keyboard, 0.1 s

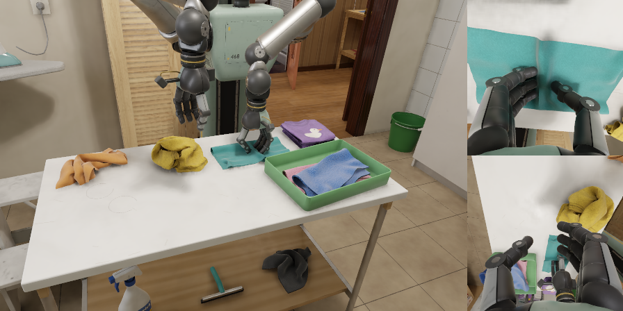R -91 375 804, 0 100 1, -56 -1 83, 40, tips 0 -30 145, 23 28 147, 0 28 147, -23 28 147. L 83 556 981, -1 100 1, -91 0 -42, 21, tips 0 18 142, 23 -21 145, 0 -21 145, -23 -20 145. Base. Camera 1374, 2 51 86, 100 -3 0

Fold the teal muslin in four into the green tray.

L> x4 thumb 0 -3 0 index 0 2 0 middle 0 2 0 ring 0 2 0
